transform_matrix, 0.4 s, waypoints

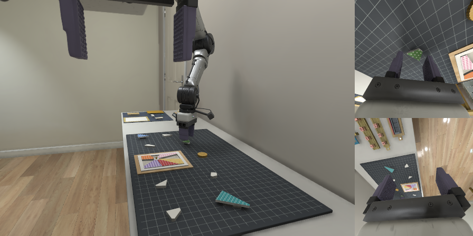R 600 50 338, 0 0 -100, 0 -100 0, 94. L 46 306 49, 0 0 -100, 72 -69 0, 48. Base. Camera 821 32 314, -93 28 -22, 28 96 1
right matrix: 1.000 0.000 0.000 0.600 0.000 -1.000 0.000 0.050 0.000 0.000 -1.000 0.338; gripper: 0.094
left matrix: 0.695 0.719 0.003 0.046 0.719 -0.695 -0.003 0.306 0.000 0.004 -1.000 0.049; gripper: 0.048
base: 0.000 0.000 0.000

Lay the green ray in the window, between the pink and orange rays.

left matrix: 0.695 0.719 0.001 0.045 0.719 -0.695 -0.001 0.306 0.000 0.001 -1.000 0.044
